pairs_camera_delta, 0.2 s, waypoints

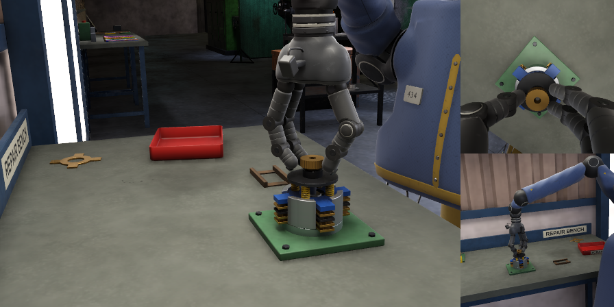R 122 4 806, 3 96 26, -79 -14 60, 34, tips 0 -30 177, 15 27 178, -15 27 178. Base. Camera 347, -4 -96 -27

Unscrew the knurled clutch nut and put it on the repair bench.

position x=+1 y=+0 z=+1 rotation rx=+1.1 ry=+27.9 rz=+7.7 grip=+6 thumb thumb_x=+0 thumb_y=-3 thumb_z=-1 index index_x=+0 index_y=+3 index_z=+0 middle middle_x=+0 middle_y=+3 middle_z=+0 | base forward=+0 left=+0 turn_left=+0.0
